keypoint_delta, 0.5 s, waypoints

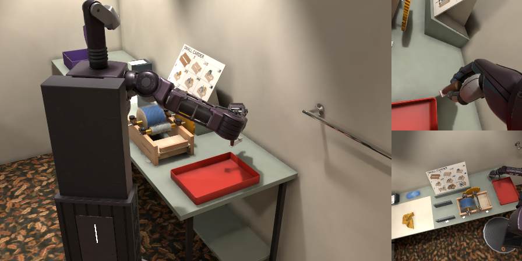R 176 856 1565, 1 100 -1, 13 1 99, 15, tips 12 24 104, 20 51 105, 6 52 105, -8 36 47, -18 35 43. Base. Camera 963, 1 47 88, 100 -1 0

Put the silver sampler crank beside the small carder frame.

R400531503491500519505499485t502519494i498490496m499491496r500499500l500500500 B500500500
